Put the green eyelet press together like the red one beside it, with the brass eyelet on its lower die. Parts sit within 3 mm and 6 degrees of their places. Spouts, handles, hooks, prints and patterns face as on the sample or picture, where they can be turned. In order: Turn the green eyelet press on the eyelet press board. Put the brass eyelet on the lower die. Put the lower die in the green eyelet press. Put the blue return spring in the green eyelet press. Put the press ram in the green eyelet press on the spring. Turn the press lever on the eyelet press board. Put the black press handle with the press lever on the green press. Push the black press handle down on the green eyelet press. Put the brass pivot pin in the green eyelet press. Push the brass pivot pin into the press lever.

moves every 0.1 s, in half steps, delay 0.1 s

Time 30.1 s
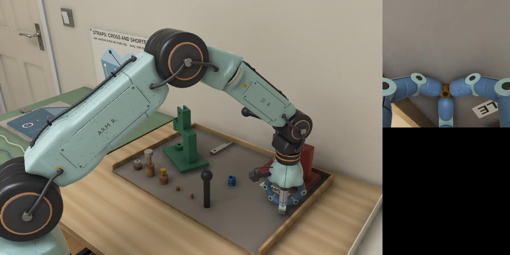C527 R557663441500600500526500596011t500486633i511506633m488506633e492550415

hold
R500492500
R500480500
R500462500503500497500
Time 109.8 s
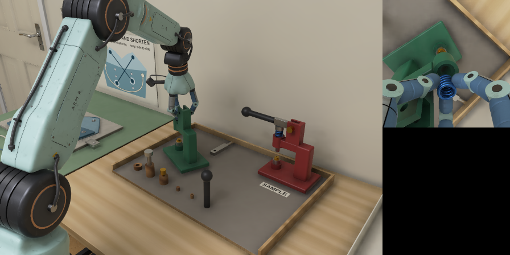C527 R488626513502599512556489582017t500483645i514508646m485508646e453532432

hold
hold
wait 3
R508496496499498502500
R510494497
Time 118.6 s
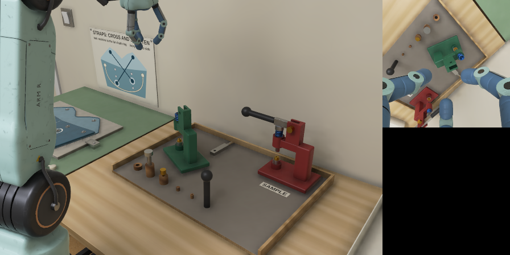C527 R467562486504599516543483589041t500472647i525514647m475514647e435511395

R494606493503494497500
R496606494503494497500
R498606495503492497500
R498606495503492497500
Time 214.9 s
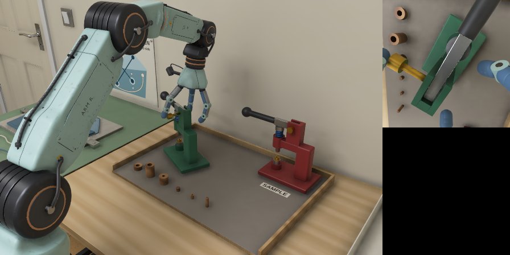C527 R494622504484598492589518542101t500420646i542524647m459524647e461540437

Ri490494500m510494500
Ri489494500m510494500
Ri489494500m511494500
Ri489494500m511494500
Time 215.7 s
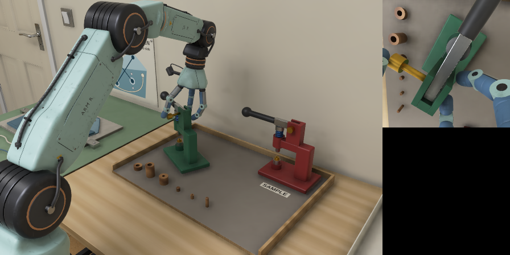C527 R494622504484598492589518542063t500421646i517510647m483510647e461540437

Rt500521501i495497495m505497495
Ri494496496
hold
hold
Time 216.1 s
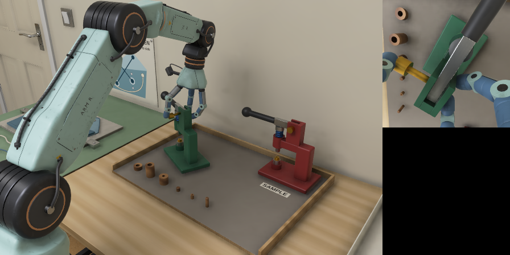C527 R494622504484598492589518543054t500430646i515510644m486510644e461540437

Rt500512502
hold
R502500501
hold
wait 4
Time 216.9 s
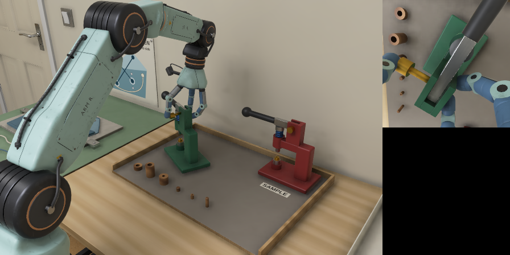C527 R494622504484598492589518542053t500432646i514511644m486511643e461540437

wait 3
R500500500500498500500
hold
R500500500500500500500
hold
hold
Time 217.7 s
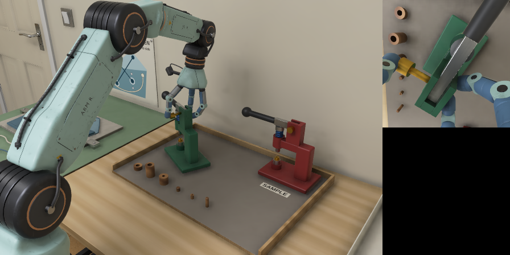C527 R494622504484598492589517543053t500432647i514512644m486512643e460540436

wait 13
R500500500499500502500t500514501i494493496m506493496
Rt500531500i479484485m521484485
R502502501499500504500t500548493i466477467m534477467
Rt500550490i467476464m533476464
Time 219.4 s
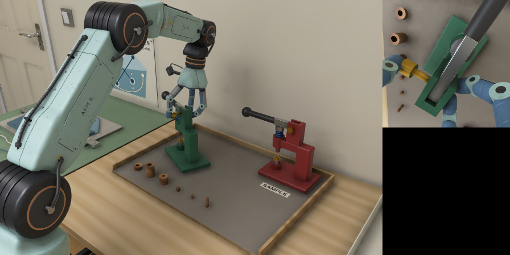C527 R494621505484598492588518543040t500441647i507510641m494510640e461540437

R498502499499500504500t500545486i466475463m533475464
R494498498499500504500t500542483i463475462m536475464
R496498499497500503500
R496500499497500503500i463475460m536475461
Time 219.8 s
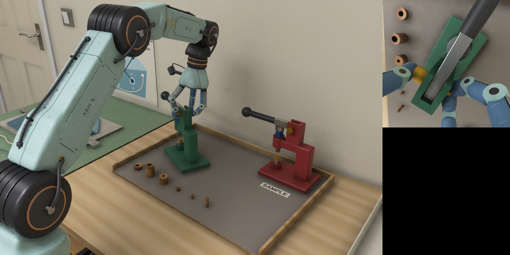C527 R495622505482598491588520543025t500455646i505507641m496507641e462542437

R496502499498500506500i463475456m536475457
Ri463475455
R496502499497500507500
hold
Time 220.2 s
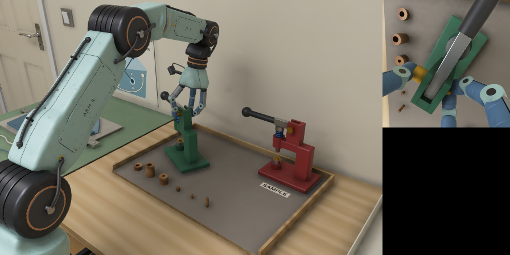C527 R494621505481598491588521542025t500454646i505507643m496506642e462542438

R498502499495500509500
hold
R498502499495500509500
hold
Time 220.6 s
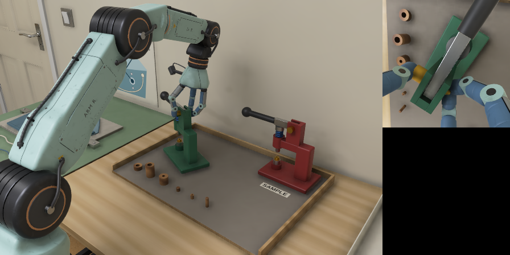C527 R494621505480597490588523542025t500454646i505507643m496506642e462543438

R498502499497500509500
hold
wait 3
R498502499
R496502499
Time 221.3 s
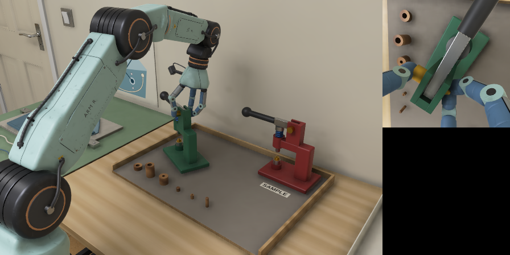C527 R494622505479597490588523542025t500454646i505507643m496506642e463543438

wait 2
R499502497t500533489i469479468m530479469
Rt500512498i487492492m512492492
Rt500499500i501500500m499500500
Rt500497500i502502500m498502500
Rt500496500i503502500m496502500
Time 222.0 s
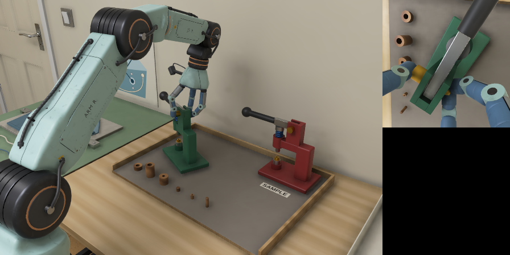C527 R494622504478597489587525542029t500452647i507507644m495507643e463544439

R500500500t500484500i525513502m474513503
Rt500473499i540521503m459521504
Rt500473499i543522502m456522503
Rt500487499i530515500
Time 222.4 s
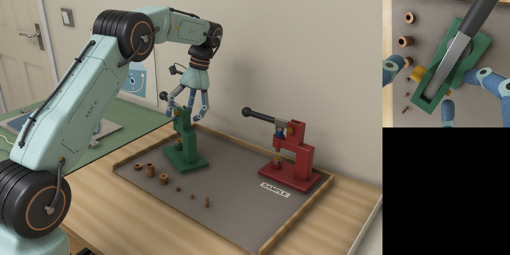C527 R494622504476596489587527542082t500431647i533521647m467521647e464545439

Rt500500501m484508499
Rt500507500
Rt500509501
Rt500509500
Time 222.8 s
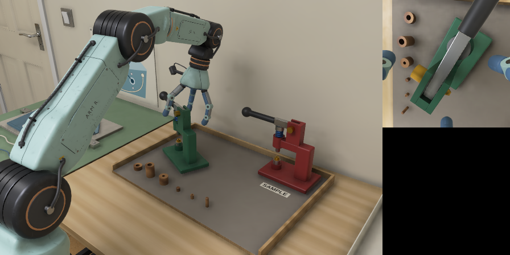C527 R494622504476596488587527542115t500432647i555532647m445533647e464545439

Rm499500500
Ri501500500
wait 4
R502498501
hold
hold
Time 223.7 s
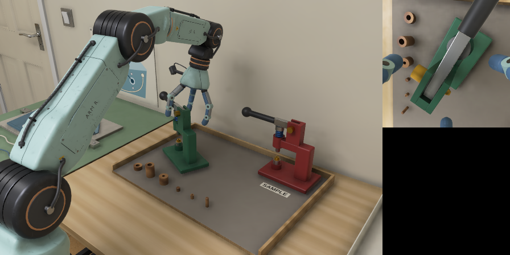C527 R494622504476596488587527542113t500435647i556532647m444532647e464545439

hold
R500482500
R498460499501500498500
R493442489505502491500
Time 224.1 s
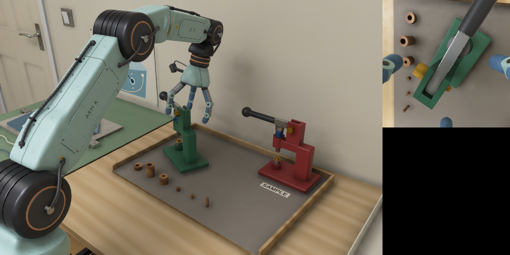C527 R494619505476596489587527542113t500435647i556532647m444532647e464545439

R486434475512504485500
R476444461521506478500
R471460451528506472500
R468468443531506469500
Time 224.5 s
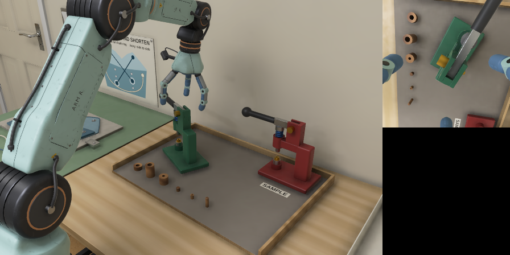C527 R490606497492600504591506541113t500435647i556532647m444532647e452525422

R468470443531504469500
R469472446529502473500
R471474451528500476500
R478480462522500481500
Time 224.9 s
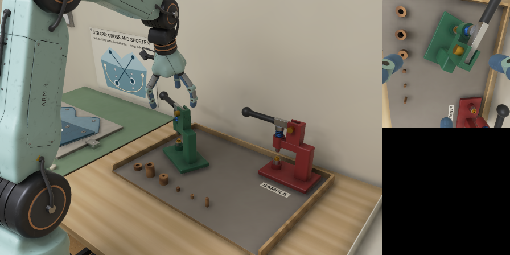C527 R484600486513595527590477537113t500435647i556532647m444532647e437512397

R484488473516500487500
R492496486508500495500
hold
hold
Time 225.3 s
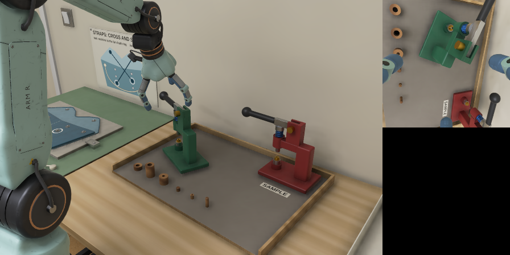C527 R482598483519592535588469535113t500435647i556532647m444532647e433510389

hold
hold
hold
hold
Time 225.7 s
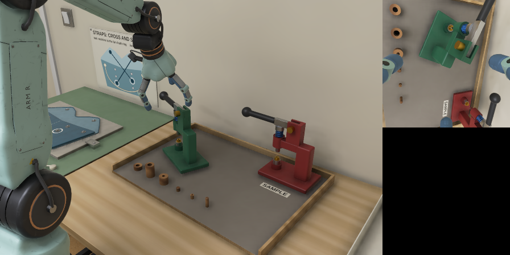C527 R482598483519592534588469535113t500435647i556532647m444532647e433510389

hold
hold
hold
hold
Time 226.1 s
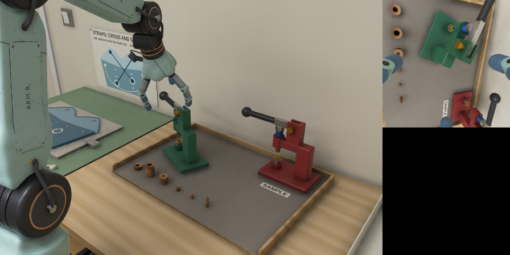C527 R482598483519592534588469535113t500435647i556532647m444532647e433510389

done
